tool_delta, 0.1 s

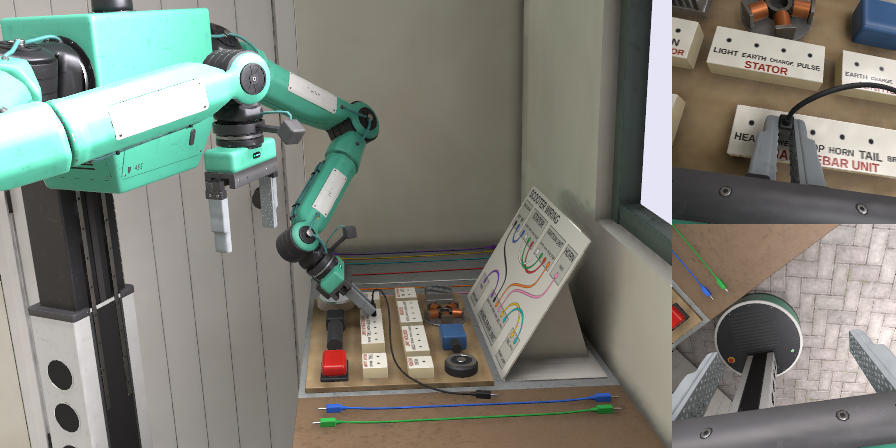R -137 296 1027, 0 100 0, -43 0 -90, 110. L 38 627 1543, 68 73 -1, -1 0 -100, 11. Base. Camera 671, -1 27 96, 100 5 0

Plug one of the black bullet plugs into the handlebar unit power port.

R501500500 L494501507500499500490 B500500500
